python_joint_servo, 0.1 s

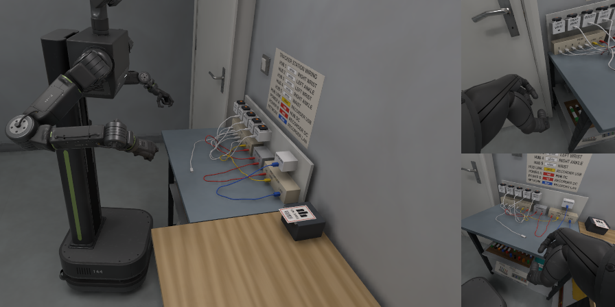R joints -49 38 45 131 94 -69 -9, 270 -323 180, -13 52 -85, 97 26 1, 11, tips 14 22 91, 15 56 91, 5 36 62, -8 34 55, -18 33 50. L joints -49 15 39 127 62 -51 7, 262 371 82, 21 -44 -88, -90 -43 0, 13, tips 14 -21 90, 14 -58 91, 5 -36 62, -9 -34 56, -18 -33 50. Torso joints 781. Base. Camera 481 -1430 843, 8 87 -49, 99 -4 10
right.servo_j([-0.849, 0.670, 0.782, 2.284, 1.638, -1.203, -0.157])
right.gripper.move(0.011)
right.move_thumb(0.014, 0.022, 0.091)
right.move_index(0.015, 0.056, 0.091)
right.move_middle(0.005, 0.036, 0.062)
right.move_ring(-0.008, 0.034, 0.055)
right.move_little(-0.018, 0.033, 0.050)
left.servo_j([-0.852, 0.254, 0.685, 2.217, 1.085, -0.883, 0.116])
left.gripper.move(0.013)
left.move_thumb(0.014, -0.021, 0.090)
left.move_index(0.014, -0.058, 0.091)
left.move_middle(0.005, -0.036, 0.062)
left.move_ring(-0.009, -0.034, 0.056)
left.move_little(-0.018, -0.033, 0.050)
torso.move(0.781)
base.move(0.000, 0.000, 0.000)

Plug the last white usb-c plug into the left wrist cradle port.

right.servo_j([-0.845, 0.673, 0.781, 2.268, 1.646, -1.206, -0.168])
right.move_ring(-0.008, 0.034, 0.056)
right.move_little(-0.017, 0.033, 0.049)
left.servo_j([-0.851, 0.250, 0.680, 2.229, 1.068, -0.886, 0.127])
left.gripper.move(0.014)
base.move(0.003, -0.007, -0.007)
